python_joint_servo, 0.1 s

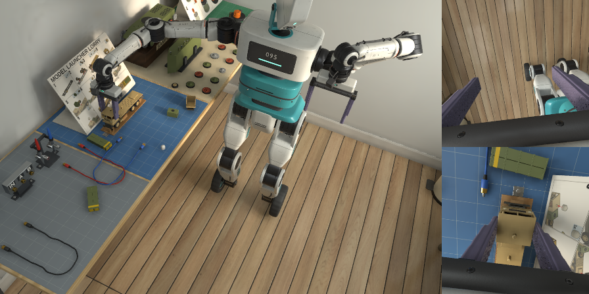R joints 78 69 -86 58 -90 82 -10, 461 -602 872, -1 0 -100, -1 -100 0, 57. L joints -12 130 40 111 135 -95 42, 339 281 1184, 0 0 -100, 0 -100 0, 128. Torso joints 377. Base. Camera 1553 310 2191, -64 -22 -74, -41 91 9
right.servo_j([1.362, 1.211, -1.508, 1.018, -1.565, 1.425, -0.183])
right.gripper.move(0.057)
left.servo_j([-0.205, 2.273, 0.705, 1.937, 2.361, -1.652, 0.731])
left.gripper.move(0.128)
torso.move(0.377)
base.move(0.000, 0.000, 0.000)

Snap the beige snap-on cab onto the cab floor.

right.servo_j([1.344, 1.207, -1.510, 1.013, -1.561, 1.405, -0.185])
right.gripper.move(0.048)
